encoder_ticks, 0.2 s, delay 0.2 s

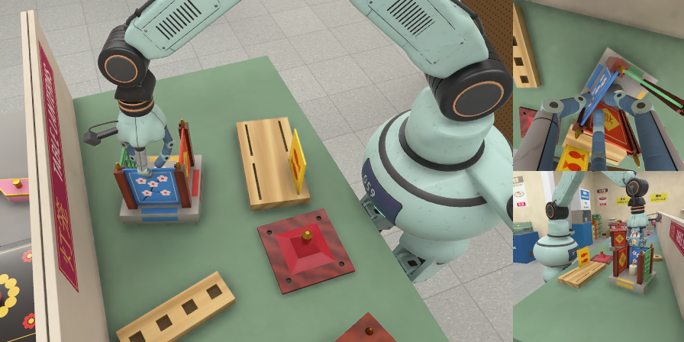R joints 17 37 87 7 49 86, 550 -153 971, 6 5 -100, -30 -95 -7, 21, tips 0 -19 147, 16 9 147, -16 9 146. Torso joints 308. Base. Camera 540 428 1630, -22 -58 -78, -94 35 1
2243,2468,3033,2129,2607,3029,21,0,-19,147,16,9,147,-16,9,146,308,0,0,2048

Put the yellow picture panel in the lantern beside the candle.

2246,2372,3127,2121,2611,2799,22,0,-18,147,17,10,147,-16,9,146,308,0,0,2048
